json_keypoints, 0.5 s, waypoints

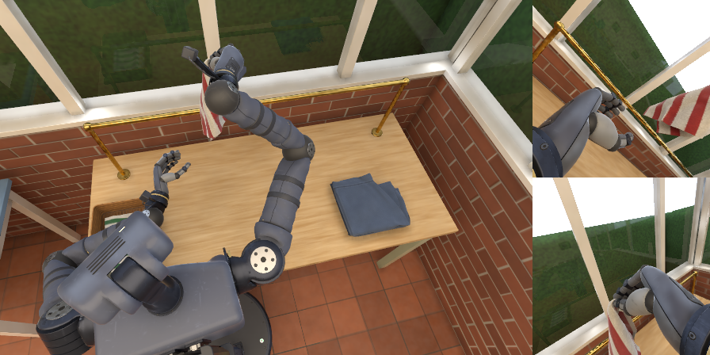R 567 -252 731, 77 27 -57, 49 -82 28, 0, tips 14 39 125, 21 50 125, 4 50 126, -13 47 122, -27 49 109. L 515 -84 400, 42 -91 1, -91 -42 -2, 45, tips 15 -17 124, 21 -77 125, 4 -77 125, -13 -77 121, -28 -79 110. Base. Camera -104 -151 1273, 46 -19 -87, -32 -95 3
{"right": {"points": [473.9, -284.5, 800.2, 561.9, -244.1, 728.5, 571.7, -260.5, 734.1], "thumb": [14.0, 39.4, 125.2], "index": [21.0, 50.1, 125.4], "middle": [4.3, 49.9, 126.4], "ring": [-12.7, 47.1, 121.8], "little": [-27.2, 48.8, 108.9]}, "left": {"points": [464.1, 25.0, 399.0, 485.3, -97.5, 399.8, 544.0, -70.2, 401.1], "thumb": [14.7, -17.0, 124.3], "index": [21.2, -76.8, 125.4], "middle": [4.0, -76.5, 125.4], "ring": [-12.5, -76.9, 121.4], "little": [-28.0, -79.3, 109.6]}, "base": [0.0, 0.0, 0.000]}

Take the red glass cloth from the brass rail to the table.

{"right": {"points": [473.7, -285.1, 800.0, 561.6, -244.6, 728.4, 571.5, -261.1, 734.0], "thumb": [17.8, 63.2, 115.8], "index": [19.6, 37.1, 119.8], "middle": [4.8, 41.7, 122.2], "ring": [-12.7, 47.0, 121.8], "little": [-27.1, 48.8, 108.9]}, "left": {"points": [466.4, -81.5, 374.4, 540.3, -181.3, 379.7, 578.9, -130.8, 393.0], "thumb": [14.8, -16.3, 124.3], "index": [21.2, -77.0, 125.4], "middle": [4.1, -76.6, 125.4], "ring": [-12.5, -77.0, 121.4], "little": [-27.9, -79.5, 109.5]}}
